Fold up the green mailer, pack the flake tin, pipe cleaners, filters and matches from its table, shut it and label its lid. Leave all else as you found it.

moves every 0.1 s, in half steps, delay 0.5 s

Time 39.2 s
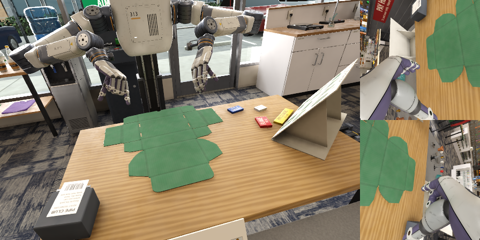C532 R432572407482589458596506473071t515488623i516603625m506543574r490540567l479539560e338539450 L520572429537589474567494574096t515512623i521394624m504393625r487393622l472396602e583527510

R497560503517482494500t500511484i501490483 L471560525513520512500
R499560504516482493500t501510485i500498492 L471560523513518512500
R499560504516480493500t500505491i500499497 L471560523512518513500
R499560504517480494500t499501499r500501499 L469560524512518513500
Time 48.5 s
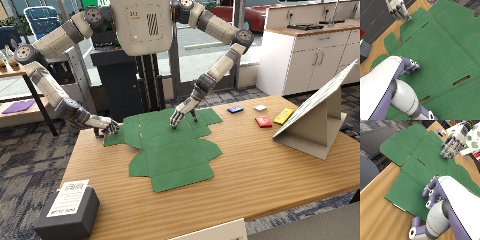C532 R404632434510599502596490526029t516517607i516577607m506543574r490540566l478539560e326543469 L494628448497600498595504530096t515516621i521394624m504392625r487393622l472396602e573550507

Lm501514503
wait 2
Lm501515503
hold
Lt495491502
hold
Lm500516503
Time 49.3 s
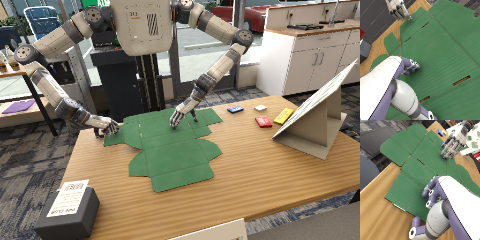C532 R404632434510599502596490526029t516517607i516577607m506543574r490540566l478539560e326543469 L494628448496600497595504530096t515516621i521394624m504393625r487393622l472396602e573550507

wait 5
Lt496491501m501516502
hold
Lm501517502
Lt494491502
hold
Lt496492502m501517503
Lt496491502
hold
Lt497491501
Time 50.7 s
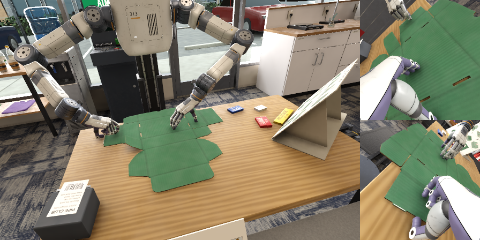C532 R404632434510599502596490526029t516517607i516577607m506543574r490540566l478539560e326543469 L494628448497600498595504530096t514515621i521394624m504393625r487393622l472396602e573550506

R504502495 Lt497492501
R508504497
R513504499 Lt495492501m501518503
R514504501 Lt496492501
R514504501
R514504501 Lt497493501
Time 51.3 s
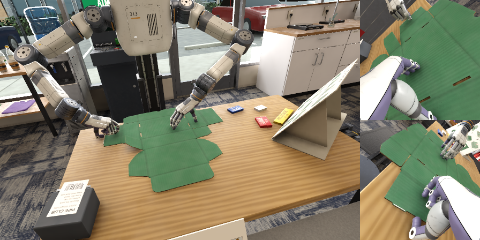C532 R404632434510599502596490526029t516517607i516577607m506543574r490540566l478539560e326543469 L494628448497600498595504530096t514515622i521394624m504393625r487393622l472396602e573550506

R516504502 Lm501518502
R514496501 Lt498494501
R514488501t500503499 Lm501517502
R513482501
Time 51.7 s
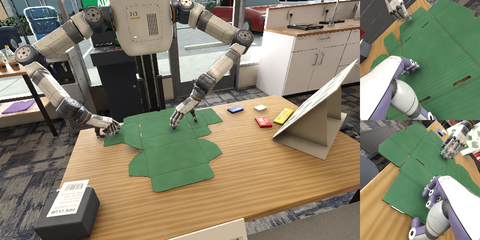C532 R405632434510600502596490525030t516515607i516577607m506543574r490540566l478539560e327543469 L494628448497600497595504530096t514514621i521394624m504393625r487393622l472396602e573550506

R514476501t500505498 Lt499493501
R518470503t499505498 Lm500516502
R522464504t499506497
R528462505 Lm500515502
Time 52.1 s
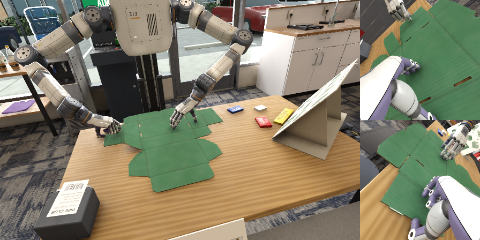C532 R406631434510600502596490525032t516513608i516577607m506543574r490540566l478539560e327543469 L494628448497600497595504530096t514514621i521394624m504394625r487393622l472396602e573550506

R534462507t498507497 Lt500493501
R540464507t498506497
R548470510 Lm500513502
R554476511
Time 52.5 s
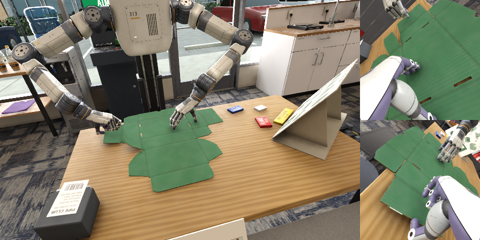C532 R406626435510600502596490525032t517513608i516577607m506543574r490540566l478539560e326541469 L494628448497600497595504530096t514514621i521394624m504395625r487393622l472396602e573550506

R558484512t498502499 Lt501494502
R562494512 Lm501513503
R556496510t499499500 Lm501512503
R536478506t500498500 Lt502493502
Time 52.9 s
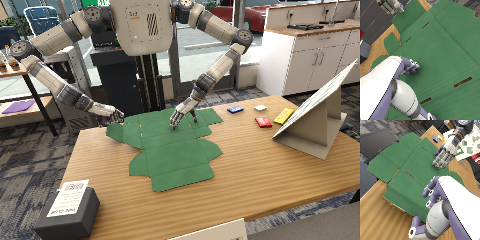C532 R412617436510600502596490526027t516518606i516577607m506543574r490540566l478539560e325538468 L494628448497600497596504529096t513514621i521394624m504395625r487393622l472396602e573550506

R519460495t500497501
R511462461 Lm500510502
R511474429t500497500e521502470 Lt502494501
R510492411t501498500 Lt502495501m500510502
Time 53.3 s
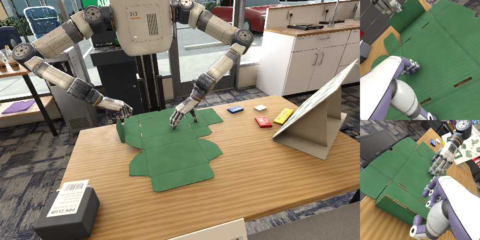C532 R423614439510599502596490526025t515520605i516577607m506543574r490540566l478539560e328541466 L494628448497600497596504529096t513514621i521394624m504396625r487393622l472396602e573550506

R508508404
R508522404t501499500 Lm499510502
R510534416 Lt502495501
R514558443 Lm499509502
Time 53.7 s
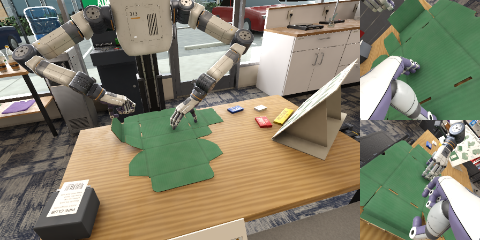C532 R427606435510599502596490526028t515517606i516577607m506543574r490540566l478539560e330542463 L494628448497600497596504529096t514513622i521394624m504395626r487393622l472396602e573550506

R517576473
R514574493 Lt503495501
R512554498 Lm499508502
R507528499
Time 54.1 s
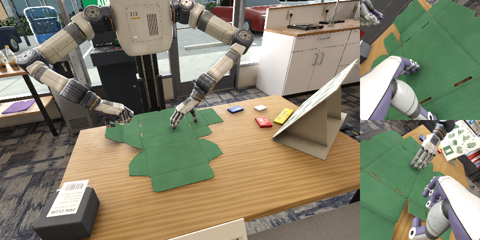C532 R428608416510599502596489526029t516516607i516577607m506543574r490540566l478539560e338546455 L494628448497600497596504529096t514513622i521394624m505395626r487393622l472396602e573550506

hold
Lm499508502
Lt504496501
Lm499507502
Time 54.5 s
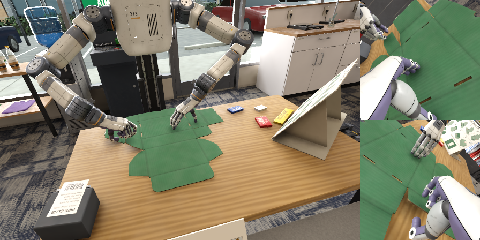C532 R431622411510599503596489526029t516516607i516577607m506543574r490540566l478539560e346554452 L494628448497600497596504529096t514513622i521394624m504395625r487393622l472396602e573550506

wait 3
Lm498506502
R505504498 Lt504496501
R516504502
R526504504 Lt505496501
R528500505 Lm499505502
R523496503
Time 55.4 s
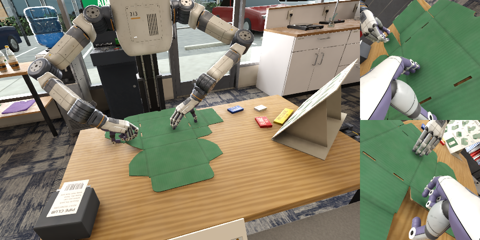C532 R432624412510599502596490526029t516516607i516577607m506543574r490540566l478539560e347556453 L494628448497600497596504529096t514513622i521394624m504395625r487393622l472396602e573550506

R519488501e504492491
R519482501 Lt505496501
R522478500 Lm498505502
R526476504 Lm498504502
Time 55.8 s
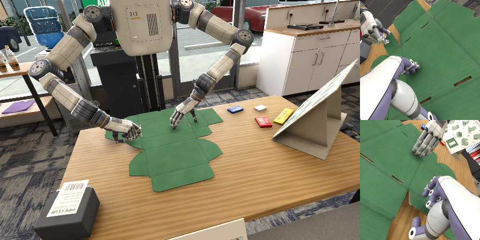C532 R435624413510599502596490525029t516516607i516577607m506543574r490540566l478539560e348556452 L494628448497600497596504528096t514513622i521394624m504395625r487393622l472396602e573550506

R531476504 Lt506496501
R536480506
R543486506
R546490508
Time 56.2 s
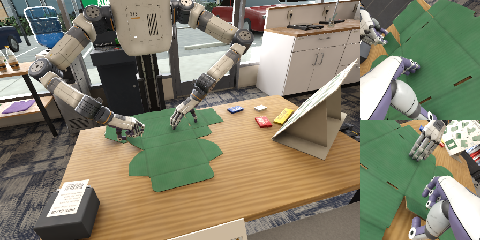C532 R439621414510599502596490525029t516516607i516577607m506543574r490540566l478539560e349556451 L494628448497600497596504528096t514513622i521394624m504395625r487393622l472396602e573550506

R550496509 Lm498503502
R552506510 Lm498503501
R554514511
R552520510
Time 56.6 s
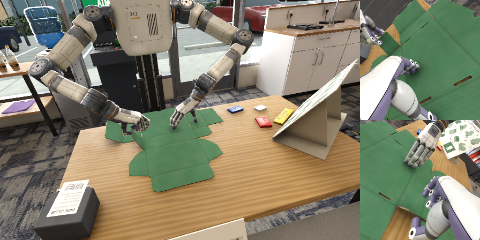C532 R445616416510599502596490526029t516516607i516577607m506543574r490540566l478539560e351555449 L494628448497600497596504528096t515512622i521394624m504394625r487393622l472396602e573550506

R548526508
R545532507 Lt506496501m498503502
R538536507e532514496
R531538504
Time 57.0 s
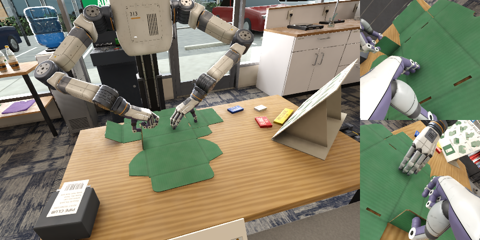C532 R456615418510599502596490526029t516516607i516577607m506543574r490540566l478539560e357557446 L494628448497600497596503528096t515512622i521394624m504394625r487393622l472396602e573550506

R523540503 Lt507496501m498502502
R514538501
R507522499
R501498496
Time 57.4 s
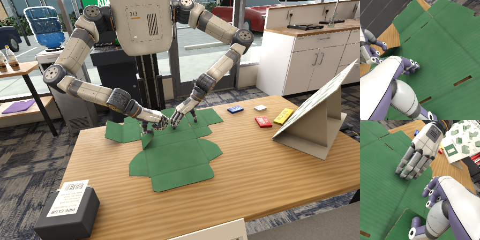C532 R465621421510599502596490526029t516516607i516577607m506543574r490540566l478539560e365561445 L494628448497600497596503528096t515512622i521394624m504394625r487393622l472396602e573550506

R496468494
R484440491
R467422487
R448422490
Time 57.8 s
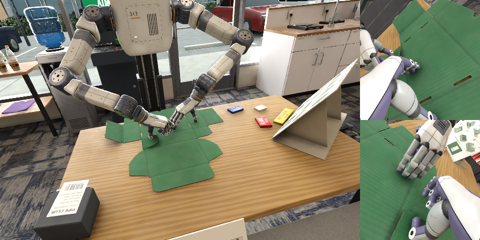C532 R469628422510599502596490526029t516516607i516577607m506543574r490540566l478539560e371564445 L494628448497600497596503528096t515512622i521394624m504394625r487393622l472396602e573550506

R431436505
R434458515
R462480509
Lm497501502
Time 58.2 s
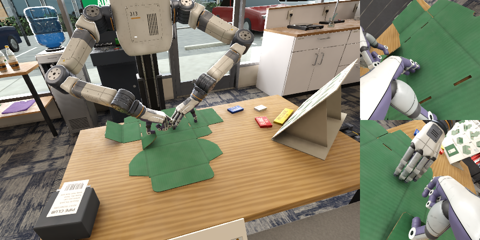C532 R467619421510599502596490526029t516516607i516577607m506543574r490540566l478539560e368562444 L494628448497600497596503528096t515512622i521394624m504394625r487393622l472396602e573550506

hold
hold
Lt507497501m497501501
hold
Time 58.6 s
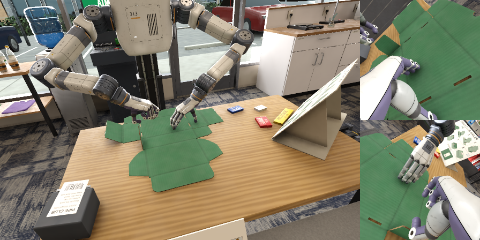C532 R454607423510599502596490525029t516516607i516577607m506543574r490540566l478539560e355555446 L494628448497600497596503528096t515512622i521394624m504394625r487393622l472396602e573550506

R499504497
hold
hold
Lt508496501
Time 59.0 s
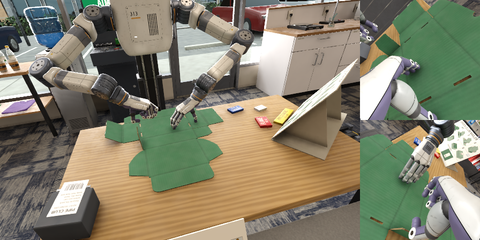C532 R454606423510599502596490526029t516516607i516577607m506543574r490540566l478539560e353554446 L494628448497600497596504528096t515512622i521394624m504394626r487393622l472396602e573550506

Lm498500501
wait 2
R494502510499516497500
R489504523498532495500 Lm497500501
R487504532498538495500
R490504530498538495500 Lt507497501
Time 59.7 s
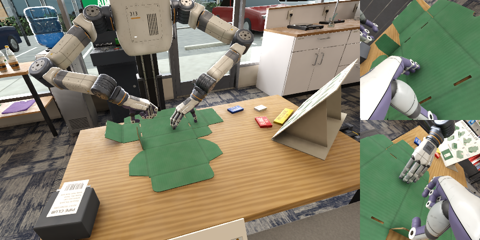C532 R454607423510599502596490526029t516516607i516577607m506543574r490540566l478539560e353554446 L494628448497600497596503528096t515512622i521394624m504394625r487393622l472396602e573550506

R492506536498538495500
R491508544496538494500
R488510551497538492500
R488510551499536493500 Lm497499501
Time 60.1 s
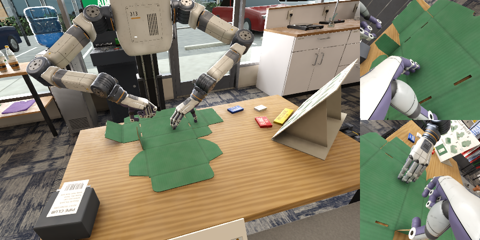C532 R452607426512599499599488511029t516516607i516577607m506543574r490540566l478539560e349554450 L494628448497600497596503528096t515512622i521394624m504394625r487393622l472396602e573550506

R489508549498538495500
R489508549496538494500
R488510551496538494500
R487510549497538497500
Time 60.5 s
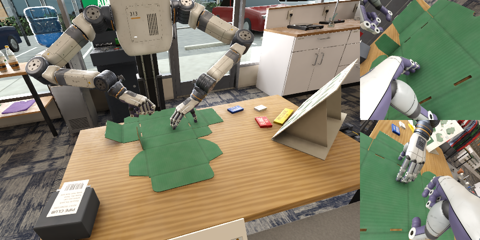C532 R450608435515599493597484484029t516516607i516577607m506543574r490540566l478539560e341555459 L494628448497600498596503528096t515512622i521394624m504394625r487393622l472396602e573550506

R489510549497538497500e504540598 Lm497499501
R489510549496538494500e509536607 Lt508497501
R489510549496538494500e514532615 Lm497498501
R488510551495540496500e520526622
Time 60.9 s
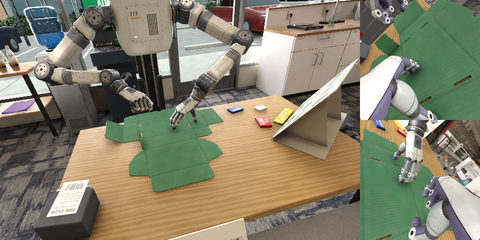C532 R447609447518597486589478459029t516516607i516577607m506543574r490540566l478539560e336562475 L494628448497600498596503528096t515512622i521394624m504394625r487393622l472396602e573550506

R488508551495538496500e526516623
R489508549497538497500
R493508540498538495500
R496508531496536494500 Lt508496501
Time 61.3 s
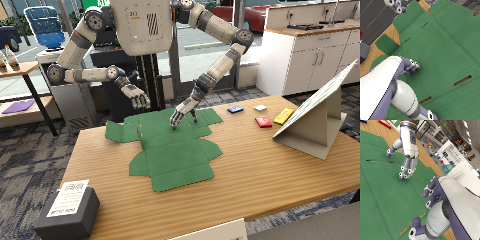C532 R444611458517596480573474437029t516516607i516577607m506543574r490540566l478539560e336570496 L494628448497600498596503528096t515512622i521394624m504394625r487393622l472396602e573550506

R497506523497530497500 Lt508497501
R500506515497526497500
R502506512497524497500 Lm497498501
R503508514497522497500
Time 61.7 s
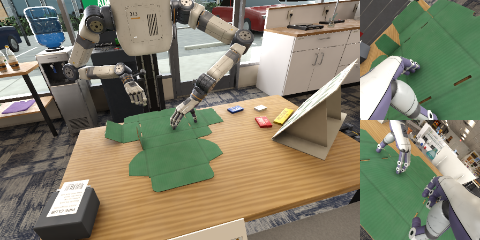C532 R441612469514595473551470420029t516516607i516577607m506543574r490540566l478539560e341574522 L494628448497600497596503528096t515512622i521394624m504394625r487393622l472396602e573550506

R516524535494514498500e526494536 Lm497497501
R535544553488504497500e527498530
R556562544483500495500e542516514
R564572523483498495500
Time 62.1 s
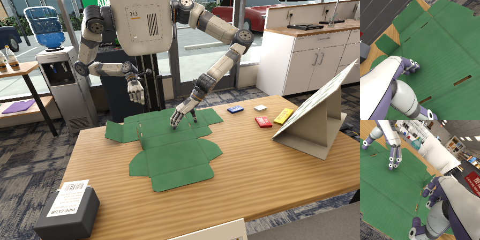C532 R440613474511594468531466411029t516516607i516577607m506543574r490540566l478539560e348573540 L494628448497600497596503528096t515512623i521394624m504394625r487393622l472396602e573550506

R549570502488500497500
R523558492
R506534490
hold
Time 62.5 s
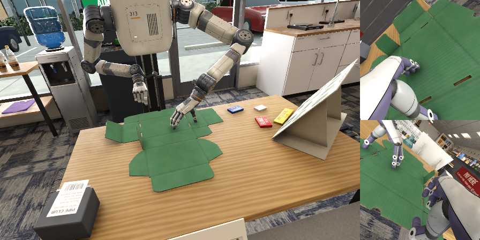C532 R445619482510591461523460411029t516516607i516577607m506543574r490540566l478539560e355573548 L494628448497600497596504528096t516512623i521394624m504394625r487393622l472396602e573550506

Lt508497500
hold
Lm497497500
Lt507497501
